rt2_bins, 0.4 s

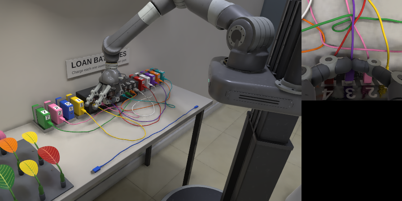R 599 -121 52, -6 18 -98, 43 89 14, 0, tips 0 -11 158, 30 126 156, 0 8 160, -30 126 155. Base. Camera 224 848 608, 16 -88 -46, -97 -22 8

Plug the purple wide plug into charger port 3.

0 133 126 127 115 123 139 255 128 128 128 128 128 128 128 128 128 128 128 128 128 128 128
